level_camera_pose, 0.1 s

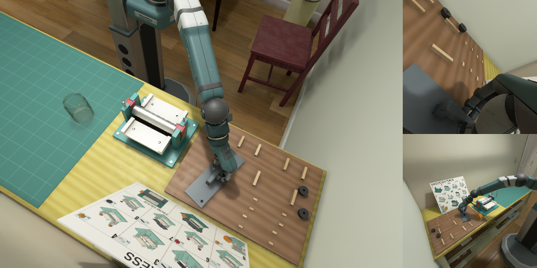R 125 735 234, -19 97 -14, 59 0 -81, 11, tips 13 34 124, 23 58 125, 5 61 125. Base. Camera 790, 8 89 45, 100 -9 0
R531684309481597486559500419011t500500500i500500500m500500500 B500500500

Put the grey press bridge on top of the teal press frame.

R531683308487599493549500413000t507532485i498482492m500487494
